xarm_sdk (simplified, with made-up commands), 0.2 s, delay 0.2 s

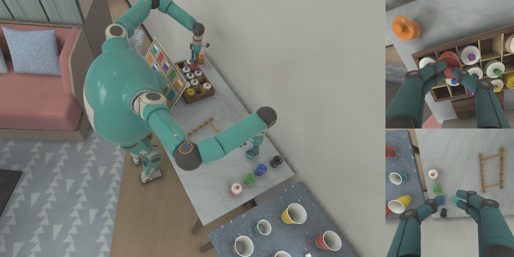R 334 -542 1108, -1 0 -100, 0 100 0, 25, tips 0 -21 145, 12 20 147, -12 20 147. L 500 201 913, 2 1 -100, -31 -95 -1, 8, tips 0 12 145, 12 -13 146, -12 -13 146. Base. Camera -145 -795 1970, 31 43 -85, 88 -46 9
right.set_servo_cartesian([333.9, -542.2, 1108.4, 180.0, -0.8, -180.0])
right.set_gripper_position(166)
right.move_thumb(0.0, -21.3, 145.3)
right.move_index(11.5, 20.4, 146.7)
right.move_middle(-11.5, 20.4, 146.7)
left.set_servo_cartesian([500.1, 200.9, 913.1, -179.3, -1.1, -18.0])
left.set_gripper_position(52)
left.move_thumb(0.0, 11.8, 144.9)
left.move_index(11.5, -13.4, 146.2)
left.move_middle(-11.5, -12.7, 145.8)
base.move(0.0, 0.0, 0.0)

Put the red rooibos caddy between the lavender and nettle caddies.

right.set_servo_cartesian([333.9, -542.3, 1108.5, 180.0, -0.8, -180.0])
right.move_thumb(0.0, -21.8, 144.7)
right.move_index(11.5, 20.8, 146.9)
right.move_middle(-11.5, 20.8, 147.0)
left.set_servo_cartesian([499.9, 201.1, 872.9, -179.3, -1.1, -18.0])
left.set_gripper_position(0)
left.move_thumb(0.0, 4.8, 141.9)
left.move_index(11.5, -6.4, 143.2)
left.move_middle(-11.5, -7.7, 143.8)
base.move(0.0, -0.2, 0.0)
